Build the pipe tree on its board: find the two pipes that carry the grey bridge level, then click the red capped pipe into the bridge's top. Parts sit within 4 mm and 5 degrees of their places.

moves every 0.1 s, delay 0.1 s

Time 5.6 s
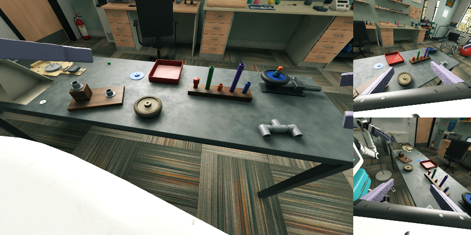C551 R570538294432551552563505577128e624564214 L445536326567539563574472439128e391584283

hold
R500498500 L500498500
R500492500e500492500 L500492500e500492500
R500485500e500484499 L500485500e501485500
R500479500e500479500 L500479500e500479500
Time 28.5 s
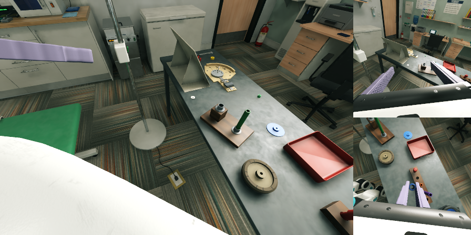C551 R622569234508592538598499481020e593521138 L445536326567539563574472439128e391584283

R460483546
R464487544
R468490540e548513551
R472492536500499500500e549524561
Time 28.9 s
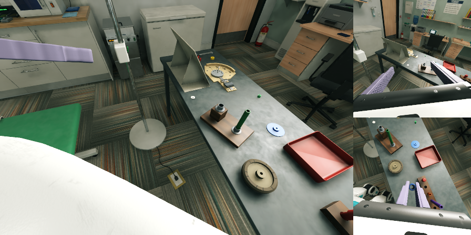C551 R607564251508592538598499481020e608520150 L445536326567539563574472439128e391584283

R477495531e543537567
R481497528501500501500e535546571
R482497526e523538570
R480496530e513520571
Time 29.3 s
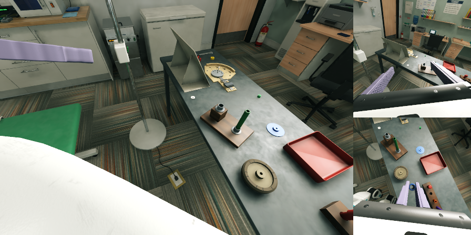C551 R598562264507592539598500482020e626535178 L445536326567539563574472439128e391585283

R472497541e507504575
R466498551e500489574
R465500555e493479564 Le500499500
R466502556e489474553
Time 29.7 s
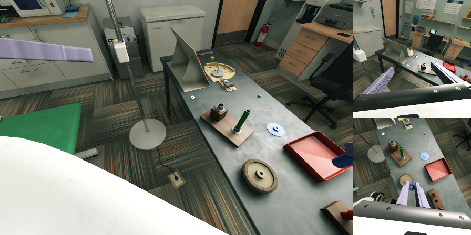C551 R584561285508592538598499482020e629535217 L445536326567539563574472439128e391584283

R469504556e485482550
R471506557e480493551
R472509559e476499550
R473512559e473500546
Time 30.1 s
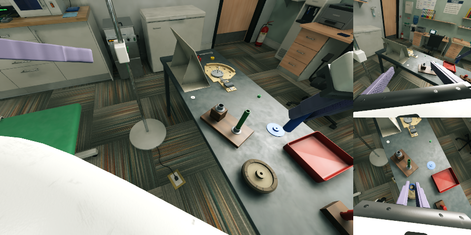C551 R573563307508592538598499482020e623530235 L445536326567539563574472439128e391584283

R475513559e471503542
R477516559
R480520560
R482523560
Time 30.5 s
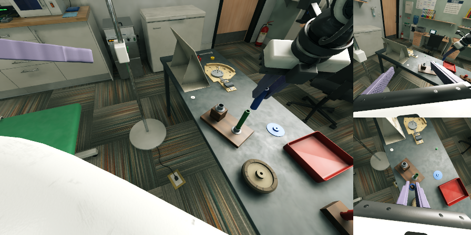C551 R562569332508592538598499482020e609530255 L445536326567539563574472439128e391584283

R485527558
R488532555
R491539551
R494544544
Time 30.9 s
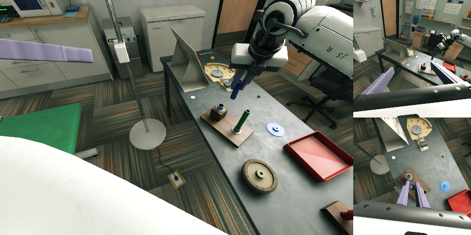C551 R556581356508592538598499482020e593534268 L445536326567539563574472439128e391584283

R497545532
R499540520
R500530509
R501520503
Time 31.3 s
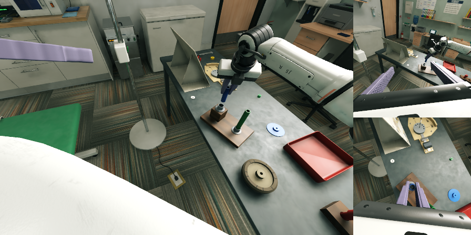C551 R555599369508592539598499482020e581542274 L445536326567539563574472439128e391584283

R501510501
hold
hold
hold
hold
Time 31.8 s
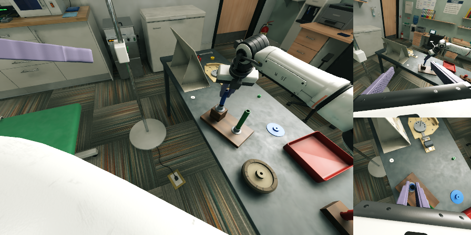C551 R555602369507592539598500482020e581543274 L445536326567539563574472439128e391584283

hold
R500506500
R500513500
R499516500
R500515500501501500500
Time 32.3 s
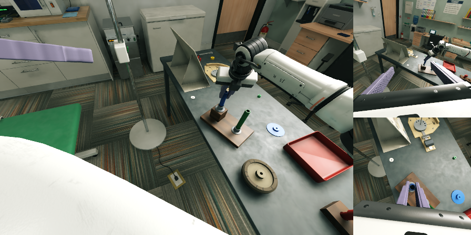C551 R555605369507592539598500482020e580546274 L445536326567539563574472439128e391584283

R500513500
R500512500
R500507500
hold
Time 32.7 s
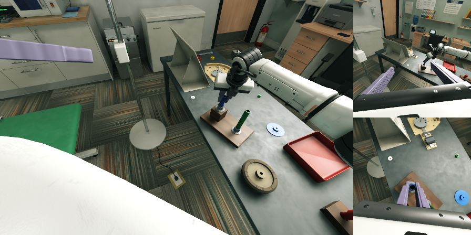C551 R555610369508591540598500481020e580548274 L445536326567539563574472439128e391585283

R500505500
hold
R500504500499500500518
R500502500500500500500
R500500500501500500526
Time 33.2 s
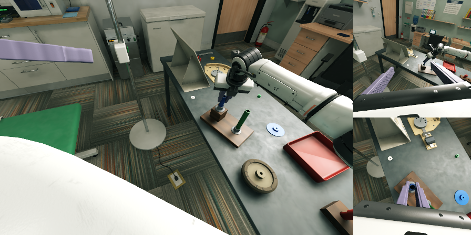C551 R555610369508592540598500481020e580547274 L445536326567539563574472439128e391585283

hold
R500499500
hold
hold
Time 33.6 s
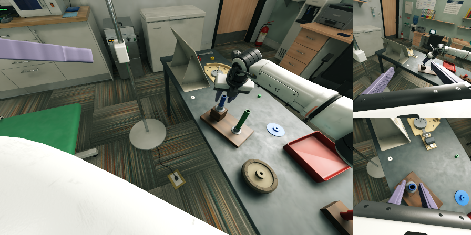C551 R555610369508591540598500481046e581548273 L445536326567539563574472439128e391584283

hold
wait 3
R499489496
R499479490
R498478473499501501500
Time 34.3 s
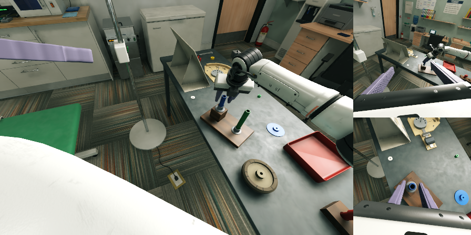C551 R555607368508591540598500481046e584546272 L445536326567539563574472439128e391584283

R498484455498501502500
R500490442497502504500
R502495435496504506500
R504498433494506508500
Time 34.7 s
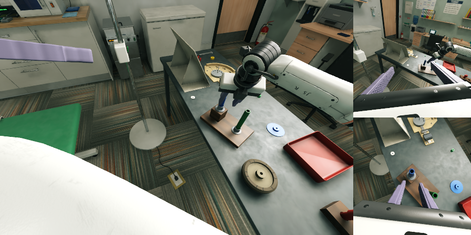C551 R554600347505592538598503479046e601546262 L445536326567539563574472439128e391585283

R507500433493506509503
R509502432492507509500
R511502432491507510500
R513502433490507510500
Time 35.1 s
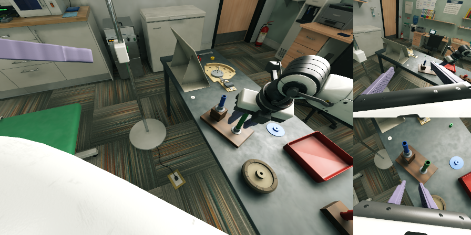C551 R557600318496595530594514469047e616549245 L445536326567539563574472439128e391585283

R515503433490507509500
R516504434490508509500
R518505434490508509500
R520505435490507509500
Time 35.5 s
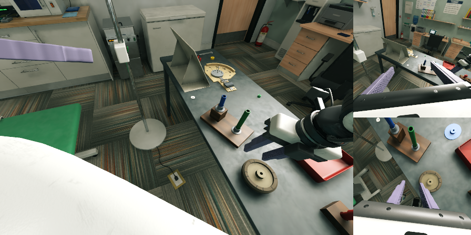C551 R563601293487597521588521458049e624550228 L445536326567539563574471439128e391585283

R521504436490507508500
R522505436489507508500
R523505437489507508503
R525505437490507508500
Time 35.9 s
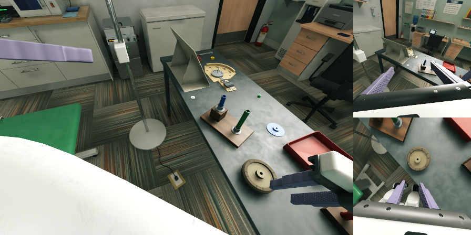C551 R573603262476597508579524444049e629542189 L445536326567539563574471439128e391585283

R526506438490507507500
R527506439489507506500
R528506440488507506500e474473452
R529507440489507506500e472477460
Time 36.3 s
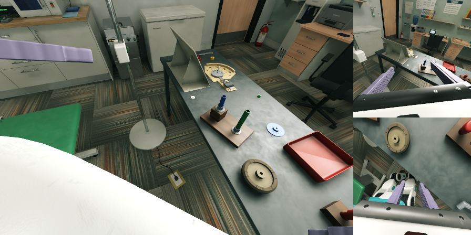C551 R583605239467594499571524434049e622531167 L445536326567539563574472439128e391585283

R530508441489507505500e474479468
R532508441488506505500e479483477
R533509443488506505500
R534511444488506504500
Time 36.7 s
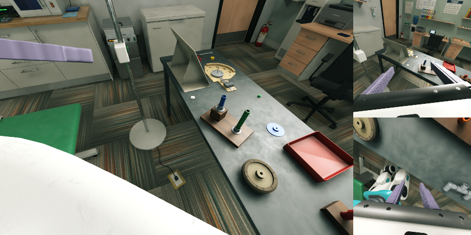C551 R598608210457589486561518422052e609520151 L445536326567539563574472439128e391584283

R535512445488506504500
R536513446488505503500
R537516447488504503503
R539520450490504502500e511510509
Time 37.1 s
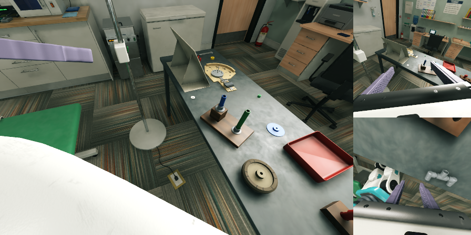C551 R613613186449583476552508415052e609518152 L445536326567539563574472439128e391584283

R538524454492503501500
R532528462495501500500
R525530472497500500500
R515526485
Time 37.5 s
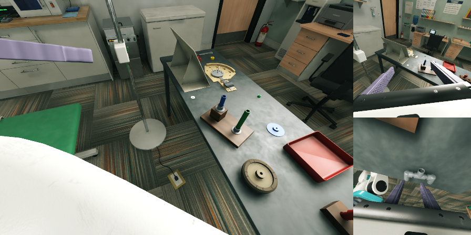C551 R627624167445579472548501412055e615524157 L445536326567539563574472439128e391585283

R507519494499499499500
R502510498
hold
hold
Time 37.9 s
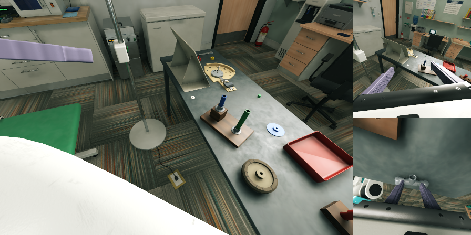C551 R630631164445578470548501412055e617526160 L445536326567539563574472439128e391585283

hold
R499507500
R497514500500499499500
R495517499
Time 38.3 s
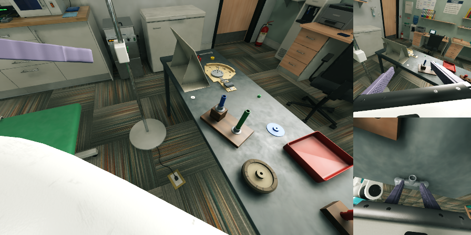C551 R629632164446579470548500412055e617527160 L445536326567539563574472439128e391585283

R495517498
R496514498
R497510498
R498506499
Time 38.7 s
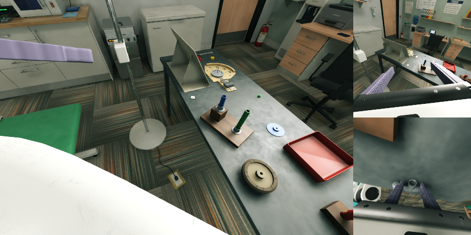C551 R627639163447579470549500413055e619529162 L445536326567539563574472439128e391584283

hold
hold
hold
R501500500500500500460
R501500500500500500460
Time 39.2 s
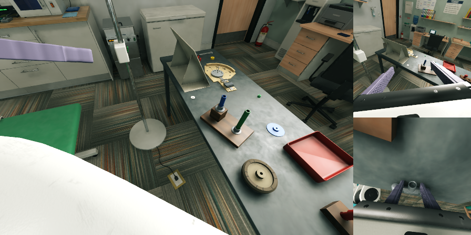C551 R627640163447579470549500413055e619529163 L445536326567539563574472439128e391584283

R500500500500500500460
hold
R500500500500500500460
R500500500500500500469
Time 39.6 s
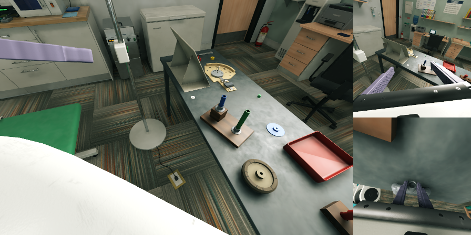C551 R627640163447579470549500413029e619529163 L445536326567539563574472439128e391584283

hold
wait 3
R500489500
R500477501
R498464504
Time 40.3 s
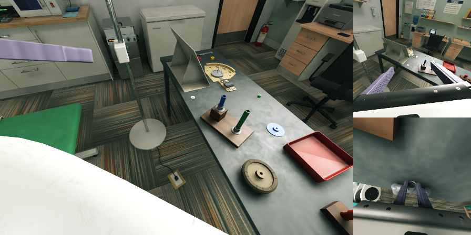C551 R627637163447579470549500413028e618528162 L445536326567539563574472439128e391584283

R496456510501500499500e483482480
R493452522502500497500e479481478
R489454535504500496500
R486460546506499494500
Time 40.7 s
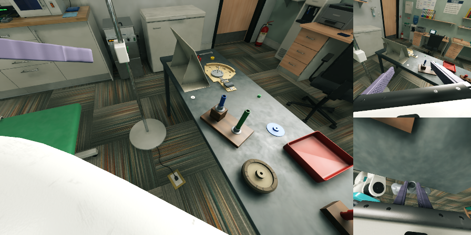C551 R625618170451582472549500413028e611520153 L445536326567539563574472439128e391584283

R485466552508499492500
R484472556510500490500
R484476558510500490500e493501492
R484479560510499489500e501507498
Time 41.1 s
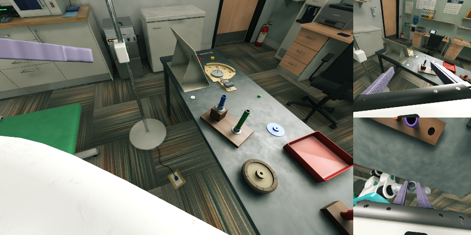C551 R618603196466592483551503414028e604515148 L445536326567539563574472439128e391584283

R484481562510499489500e507508503
R483483562511499489500e513511510
R483484563511499489500
R483485563510499489500
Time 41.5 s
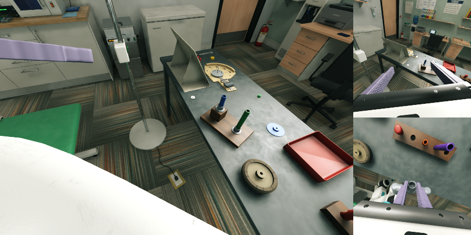C551 R611595223484599496554506416028e609520151 L445536326567539563574472439128e391584283

R483487563510499489500
R482488563510499488500
R482488562510499488500
R482489562510499488500
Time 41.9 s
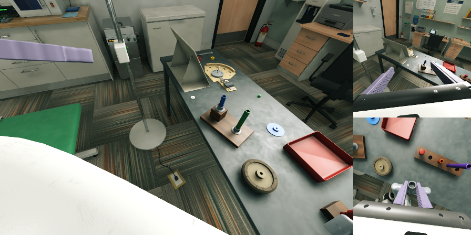C551 R603589250502599510557507418028e624532172 L445536326567539563574472439128e391585283

R481489562510499488500e521541582
R480489563509499487500e511532589
R479490563509499487500e501514586
R478491562509499487500e493495578
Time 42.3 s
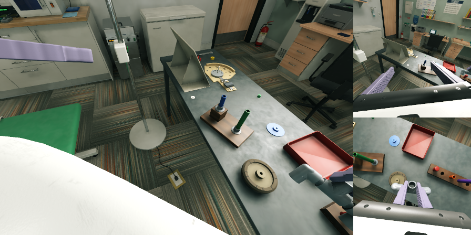C551 R595585277521595523559507420028e629545209 L445536326567539563574472439128e391584283

R477491561510499486500e487480571
R477492561510498486500e482468564
R477493561509498487500e474461559
R477493561508499487500e468462556
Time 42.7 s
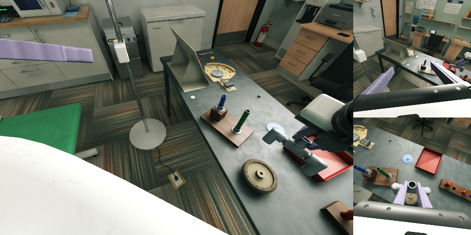C551 R587581300538586535561505421028e624537232 L445536326567539563574472439128e391584283

R477494560508499487500e461465552
R476495560509498487500e457479548
R476497560508498487500e454492544
R476499560506499489500
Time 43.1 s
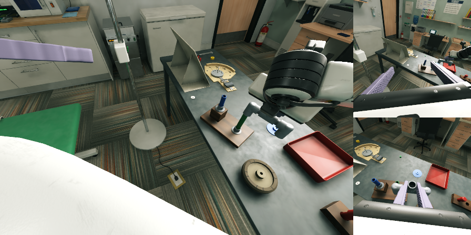C551 R577578327554571545563502422028e607524256 L445536326567539563574472439128e391584283

R476501559505499492500
R479505552503498495500
R483509542502499498500
R489512528501499500500
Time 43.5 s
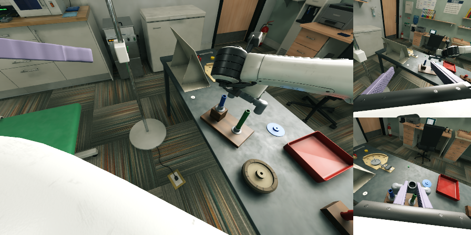C551 R567578350562562549563499422028e587525271 L445536326567539563574472439128e391584283

R495512515
R499509506
hold
hold
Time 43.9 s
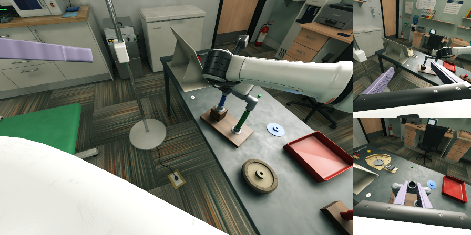C551 R565582356561561550563500423028e580528274 L445536326567539563574472439128e391584283

hold
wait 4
R500506499
R500512499501500500500
R500515499
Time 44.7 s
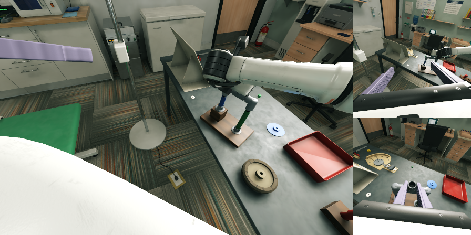C551 R565584356561562550563500423028e580529275 L445536326567539563574472439128e391584283

R501515500
R500514500
R500512500
R500507500
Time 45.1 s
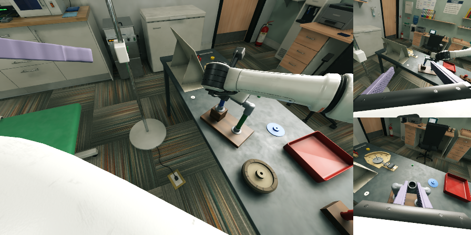C551 R565590356561561550563500423028e580532275 L445536326567539563574472439128e391584283

hold
hold
R500502500500500500517
R500500499500500500526
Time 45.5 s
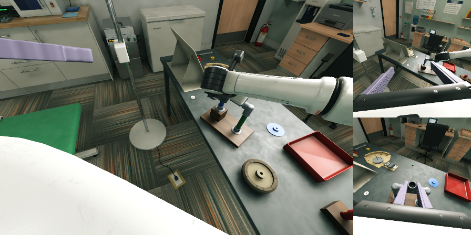C551 R565591356561561551563501423028e580533275 L445536326567539563574472439128e391584283

hold
hold
hold
hold
hold
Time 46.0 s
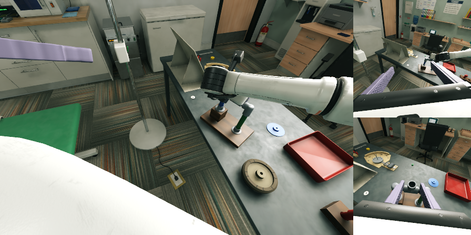C551 R565591356561561551563501423054e580533275 L445536326567539563574472439128e391584283

R496491497
R493483491
R499483481
R510488472499501501500
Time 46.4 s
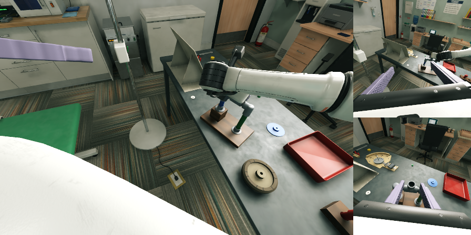C551 R564585352561561551564501423054e582530274 L445536326567539563574472439128e391584283

R523496462498501503500
R532503454496501505500
R538508451495501506500e548495467
R539511451494502507500
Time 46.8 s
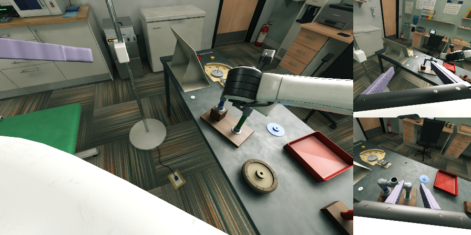C551 R576586333557567548563501422054e600527263 L445536326567538563574472439128e391584283

R539514451494502507500
R539515451494502507500
R540516452494502507500
R540516453494502507500
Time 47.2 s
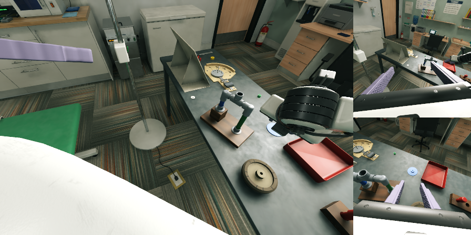C551 R591591315551575542562502421054e615528248 L445536326567538563574471439128e391585283

R540516453494502507500e528503438
R539516453494502507500
R539517454494502507500
R539518454494502506500
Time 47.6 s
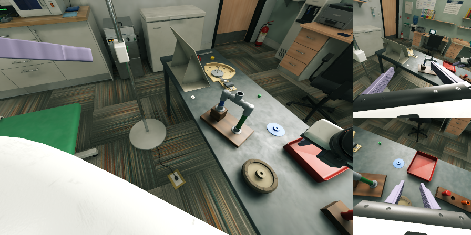C551 R610598292543584533559502419054e629532213 L445535326567539563574472439128e391584283

R539519454494502506500
R539520455494502507500
R539521456494502506500
R537523457495501505500
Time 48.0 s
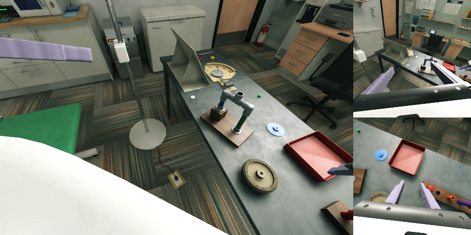C551 R625606274536590526557501418054e629535191 L445535326567539563574472439128e391584283

R532524464497501504500
R525523472498501502500
R516518483
R507513492
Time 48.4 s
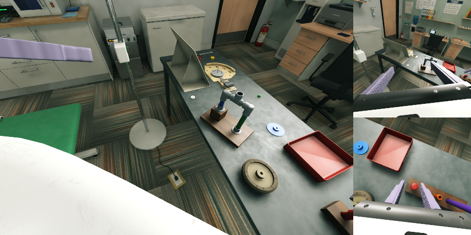C551 R638617259531592522556500417054e624537172 L445535326567539563574472439128e391584283

R502507497
R501502499
hold
hold
R500508501
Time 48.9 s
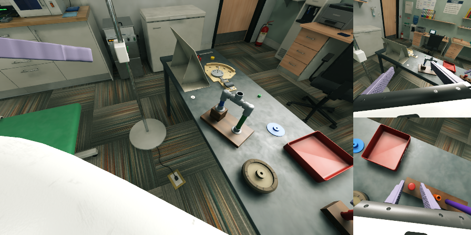C551 R638618259532592521556500417054e624537172 L445535326567539563574472439128e391584283

R500516501
R499520500500500501500
R500519500
R500516500
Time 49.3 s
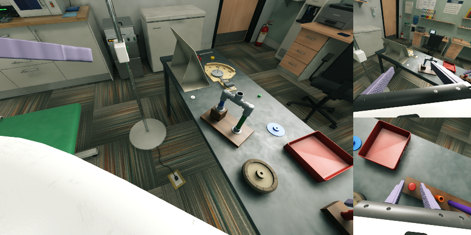C551 R638624259531593521556500417054e625537174 L445535326567539563574472439128e391584283

R500513500
R500507500
R500502500
hold
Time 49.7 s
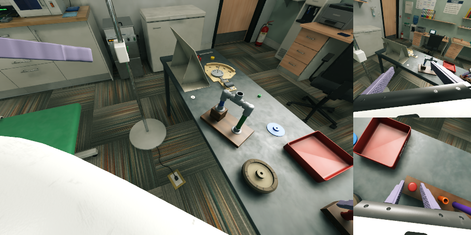C551 R638630259531593522556500417054e625538176 L445535326567539563574472439128e391584283

hold
R500500500500500500460
R500500500500500500460
R500500500500500500460
R500500500500500500460
R500500500500500500471
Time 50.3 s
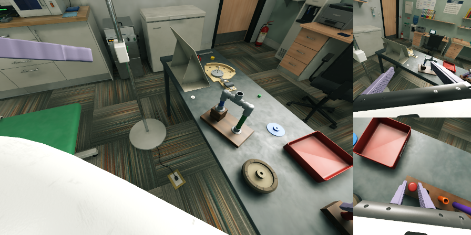C551 R638630259531593522556500417029e625538176 L445535326567539563574472439128e391584283

hold
hold
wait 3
R500489500
R499477501
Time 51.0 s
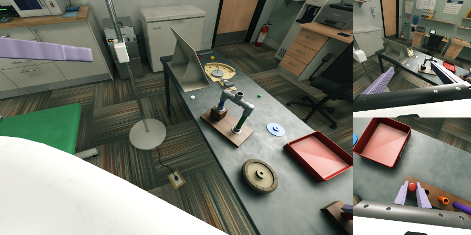C551 R638628259531593522556500417026e625538175 L445535326567539563574472439128e391584283

R495469507499499500500
R489466515
R479465528500496500500
R470465540500493500500e511492537 Le501500500
